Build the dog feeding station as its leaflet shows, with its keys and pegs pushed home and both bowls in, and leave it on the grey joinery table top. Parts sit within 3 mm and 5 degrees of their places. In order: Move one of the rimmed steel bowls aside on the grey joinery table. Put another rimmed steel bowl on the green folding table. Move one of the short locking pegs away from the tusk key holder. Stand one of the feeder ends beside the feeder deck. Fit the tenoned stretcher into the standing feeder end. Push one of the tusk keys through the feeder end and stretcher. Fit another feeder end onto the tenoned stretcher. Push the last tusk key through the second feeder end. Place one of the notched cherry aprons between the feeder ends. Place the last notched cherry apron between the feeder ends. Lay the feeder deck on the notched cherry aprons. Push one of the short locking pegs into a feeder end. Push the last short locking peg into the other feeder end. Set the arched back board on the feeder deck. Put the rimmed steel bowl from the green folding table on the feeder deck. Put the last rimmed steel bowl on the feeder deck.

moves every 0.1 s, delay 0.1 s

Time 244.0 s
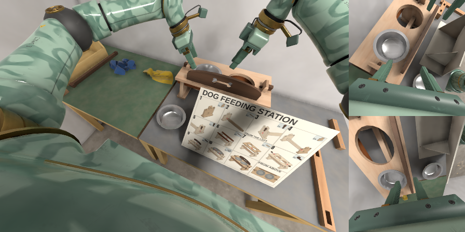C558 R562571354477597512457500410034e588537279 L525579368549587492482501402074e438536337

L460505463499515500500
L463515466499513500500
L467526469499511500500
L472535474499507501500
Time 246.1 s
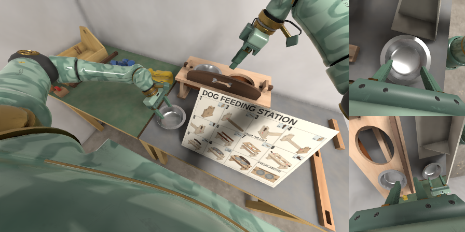C558 R562571354477597512457501410034e588537279 L495628336545587479457500410074e407554323

L511520496
L509518495
L507515496
L505510497
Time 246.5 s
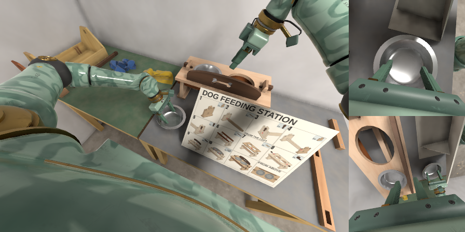C558 R562571354477597512457501410034e588537279 L500637335545587478456500410074e412560325

L503506498500500500536
L502502499
L500499499
L500498499
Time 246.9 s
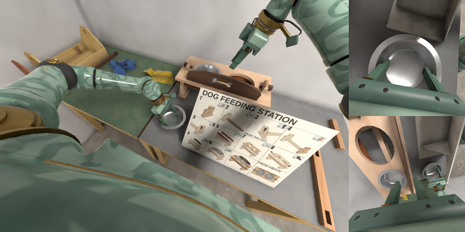C558 R562571354477597512457501410034e588537279 L501640334545587478456500410088e414562325

L500497500
hold
hold
hold
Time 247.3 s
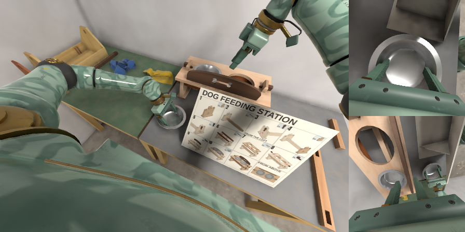C558 R562572354477597512457500410034e588537279 L501640334545587478456500410090e414561325

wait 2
L500495499500500500503
L500489499
L500482500
L500477499
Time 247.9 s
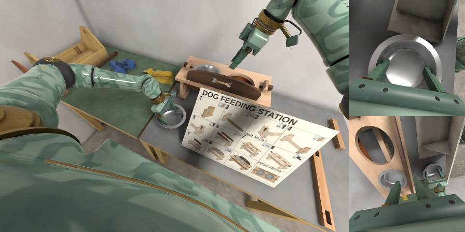C558 R562572354477597512457500410034e588537279 L501637334545587478456500410088e413560325

L500479499
L500484500
L500490500
L500494500
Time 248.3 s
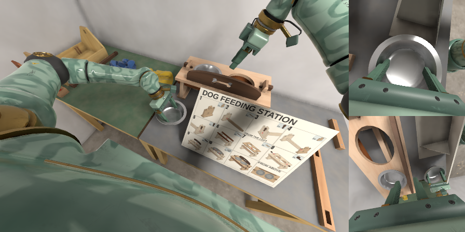C558 R562572354477597512457500410034e588537279 L501629334545587478456500410088e412557326

hold
hold
hold
L494488502500495500500
L489476505500490500500
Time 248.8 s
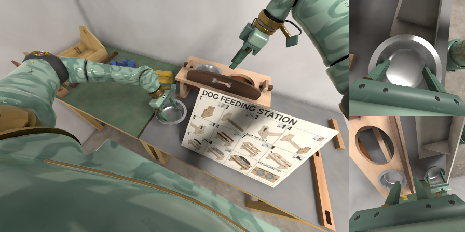C558 R562572354477597512457500410034e588537279 L501628334545587478456500410088e411556326

L485468507500487500500
L483465509500486500500
L483465509500486500500
L485468508499487500500
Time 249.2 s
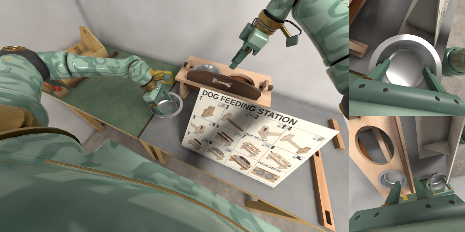C558 R562571354477597512457500410034e588537279 L495615337548587487474500403088e402550321

L489475505499490500500
L492482504500493500500
L495489503500496500500
L497494501500498500500
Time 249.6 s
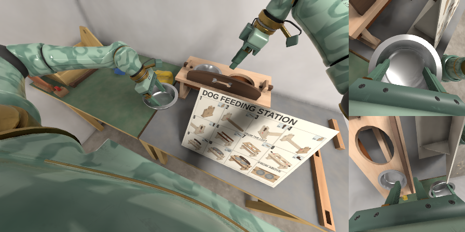C558 R562572354477597512457500410034e588537279 L490604340550586494490499401088e396545316

hold
hold
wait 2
B501499500
B502498500
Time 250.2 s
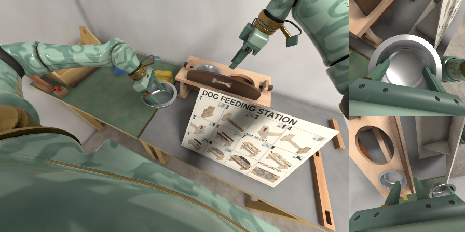C558 R562572354477597512457500410034e588537279 L489603341550586495492499400088e395545316

B503497500
B504496500
B504495500
B505494500
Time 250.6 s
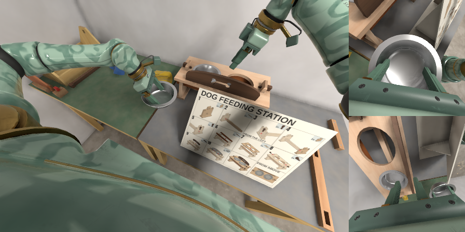C558 R562571354477597512457501410034e588537279 L489603341550586495492499400088e395545316

B506493500
B506493500
B506493499
B507493499
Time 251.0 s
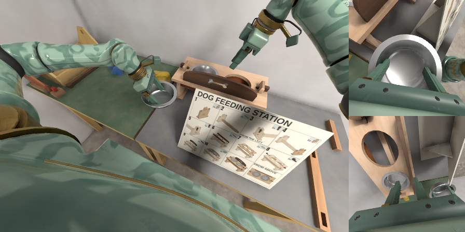C558 R562572354477597512457500410034e588537279 L489603341550586495492499400088e395545316

B507492500
B507492500
B507493500
B506494500
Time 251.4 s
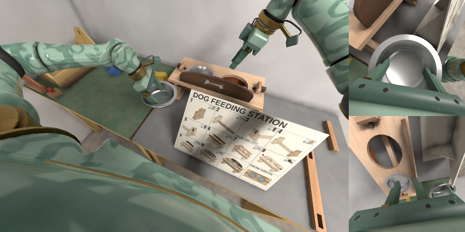C558 R562572354477597512457500410034e588537279 L489603341550586495492499400088e395545316

B505494500
B505494500
B505495500
B504496499
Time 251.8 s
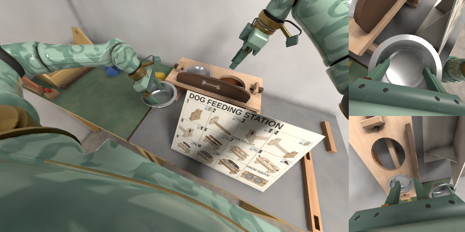C558 R562571354477597512457501410034e588537279 L489603341550586495492499400088e395545316

B502497499
B501498500
hold
B501499500
